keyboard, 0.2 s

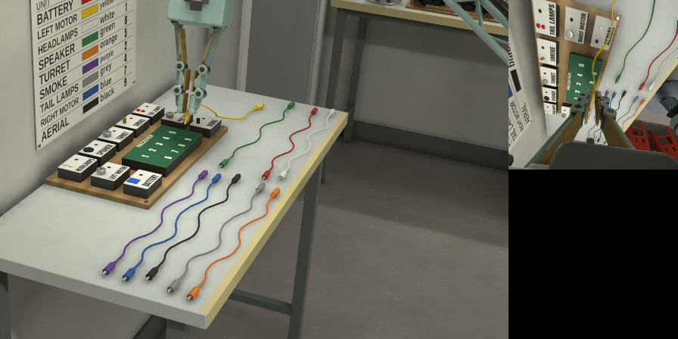R -86 666 1636, -7 95 -30, 97 0 -24, 10. Camera 1577, 3 44 90, 100 -8 0

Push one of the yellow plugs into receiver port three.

> a20 r4 s4 i15 q6 l3 x10
